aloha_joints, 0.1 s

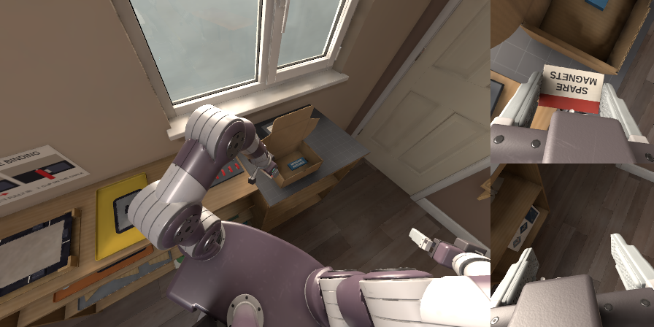R joints 65 -2 20 132 -89 -31 35, 309 -453 252, 66 -19 -73, -11 -98 16, 94. L joints -12 -6 58 98 -132 -6 122, 438 90 141, 40 -17 -90, -38 -92 0, 74. Torso joints 709. Base. Head 23 54. Camera 8 27 775, 54 23 -81, 39 -92 0
[-0.208, -0.099, 1.007, 1.716, -2.297, -0.109, 2.133, 0.78, 1.138, -0.032, 0.341, 2.297, -1.550, -0.543, 0.609, 1.00, 0.709, 0.000, 0.000, 0.000, 0.400, 0.948]

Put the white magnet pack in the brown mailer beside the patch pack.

[-0.236, 0.043, 0.987, 1.508, -2.304, -0.194, 2.043, 0.76, 1.139, -0.031, 0.340, 2.297, -1.552, -0.543, 0.611, 1.00, 0.709, 0.000, 0.000, 0.000, 0.399, 0.948]
